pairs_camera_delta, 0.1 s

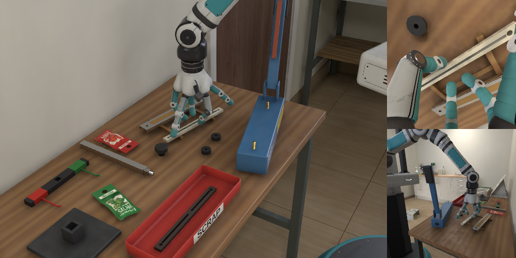R 2 -34 1324, 3 84 54, -71 -37 61, 34, tips 0 -25 146, 112 -37 130, 15 21 146, -15 20 146, -112 -36 130. Base. Camera 731, -3 -84 -54

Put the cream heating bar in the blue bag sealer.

position x=-1 y=+9 z=+7 rotation rx=+0.1 ry=-0.1 rz=+0.1 grip=-7 thumb thumb_x=+0 thumb_y=+5 thumb_z=+1 index index_x=+2 index_y=+0 index_z=-1 middle middle_x=-3 middle_y=-4 middle_z=+1 ring ring_x=+3 ring_y=-4 ring_z=+1 little little_x=-1 little_y=-1 little_z=-1 | base forward=+0 left=+0 turn_left=+0.0
